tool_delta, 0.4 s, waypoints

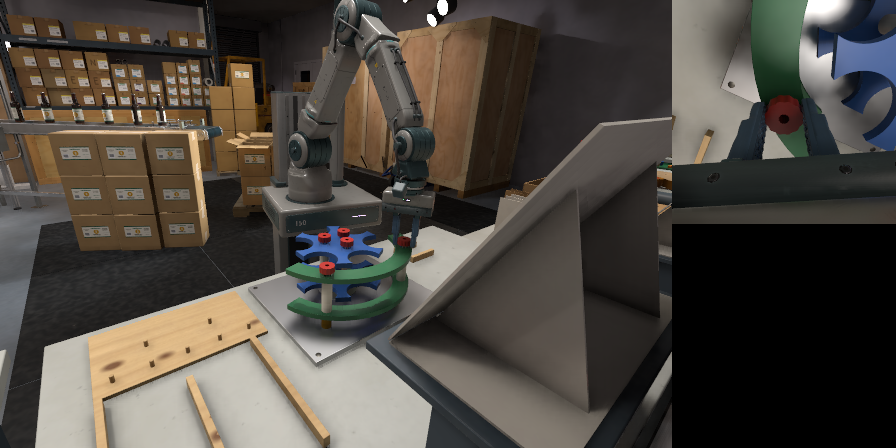R 169 319 733, 0 100 0, -93 0 36, 31. Base. Camera 470, 1 36 93, 100 -2 0

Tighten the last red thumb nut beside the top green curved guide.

R499501499500500615469 B500500500
